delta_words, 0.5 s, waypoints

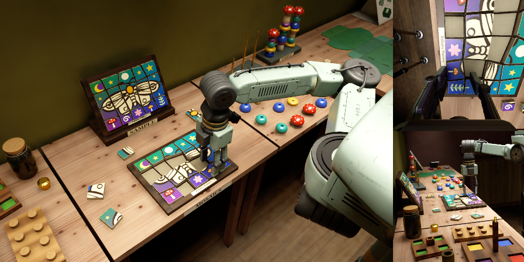R 63 681 596, 0 100 1, -64 -1 77, 47. Base. Camera 1418, 2 69 73, 100 -3 0

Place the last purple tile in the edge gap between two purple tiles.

R left 8 up 1 away 158 ccw 3 B500500500
